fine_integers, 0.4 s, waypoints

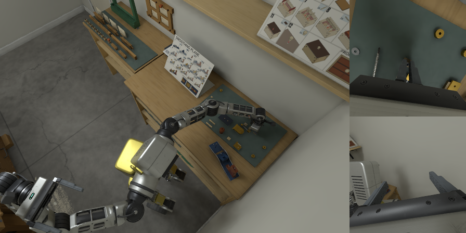R -39 -273 683, 97 6 -24, 8 -99 7, 110. L 545 510 40, 20 -5 -98, -27 -96 0, 8. Base. Camera 314 -164 1321, -23 41 -88, 93 37 -7
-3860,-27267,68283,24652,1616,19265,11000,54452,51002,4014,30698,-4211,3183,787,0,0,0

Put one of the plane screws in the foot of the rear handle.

-3879,-27282,68277,24650,1618,19266,11000,48646,36712,6475,29818,-7531,3036,0,-1,-2,-4
